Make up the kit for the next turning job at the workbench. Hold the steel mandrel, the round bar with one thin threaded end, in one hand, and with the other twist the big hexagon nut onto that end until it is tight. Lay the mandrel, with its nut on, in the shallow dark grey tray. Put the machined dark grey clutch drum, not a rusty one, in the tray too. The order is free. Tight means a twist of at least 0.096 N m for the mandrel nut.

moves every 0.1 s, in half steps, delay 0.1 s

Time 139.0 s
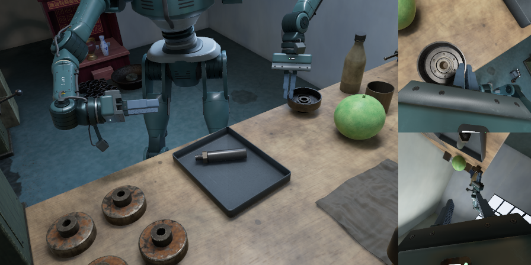C537 R462611432597511521477568570052e392595493 L551641475487588455404499527005e598554552

L497440497
L483418478497504497500
L466420462497510497500
L447446441498516499500
L433474422499520498500
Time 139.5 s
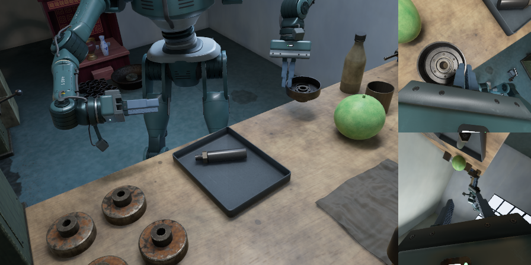C537 R462611432597511521477568570052e392595493 L546626470485589456405499531005e598557550

L424492414499520498500
L426494411498520499500
L428494413496520499500
L430494410498520499500e436584396
L430494410498518499500e428556398
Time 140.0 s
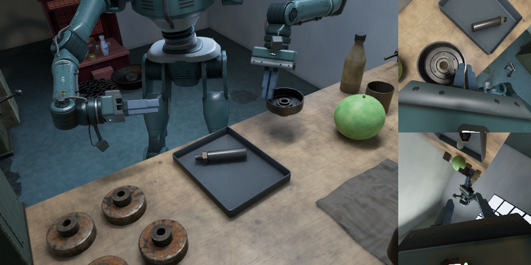C537 R462611432597511521477568570052e392595493 L530625450478589459411499546005e592589527

L432494410498518499500e426536405
L433494409498518499500
L435492409496518499500
L435492409496518499500
L438496410495516497500
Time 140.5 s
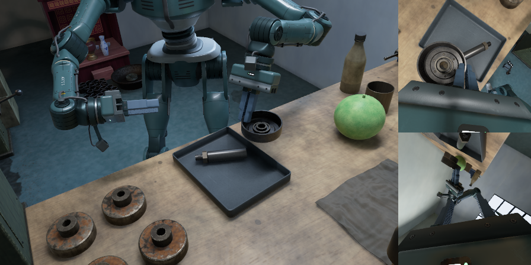C537 R462611432597511521477568570052e392595493 L511625426471589464421499561005e571599502

L441510413495514497500
L448528424496514499500
L469548453
L492558481
L504548499
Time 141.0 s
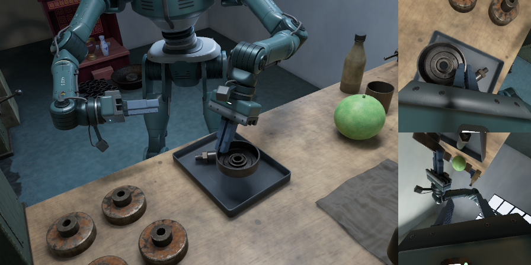C537 R462611432597511521477568570052e392595493 L497633406467589468430499571005e551599489

L504526499
L502512499
L502510501
L502506501
hold
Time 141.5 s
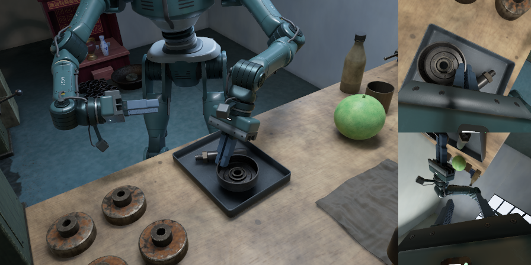C537 R462611432597511521477568570052e392595493 L497640406467588467429500570005e551601490

L502502501499500498500
hold
L502506499499500498520
hold
L500502500
hold
